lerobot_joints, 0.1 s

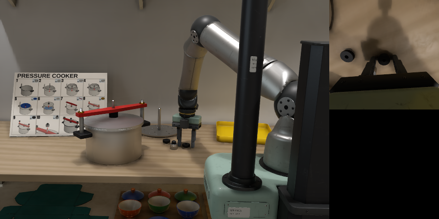R joints -39 59 -24 84 30 44 24, 586 242 16, 0 0 -100, -34 -94 0, 46. Torso joints 580. Base. Camera -830 323 498, 97 1 -23, 1 -100 2
{"j1.pos": -39.4, "j2.pos": 59.0, "j3.pos": -24.0, "j4.pos": 83.6, "j5.pos": 30.1, "j6.pos": 44.1, "j7.pos": 23.5, "grip.pos": 42, "t1.pos": 579.6, "forward.pos": 0.0, "left.pos": 0.0, "turn_left.pos": 0.0}

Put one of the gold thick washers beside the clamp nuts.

{"j1.pos": -40.2, "j2.pos": 55.6, "j3.pos": -24.7, "j4.pos": 84.5, "j5.pos": 28.4, "j6.pos": 46.4, "j7.pos": 23.3, "grip.pos": 34, "t1.pos": 579.6, "forward.pos": -0.1, "left.pos": 0.0, "turn_left.pos": 0.0}
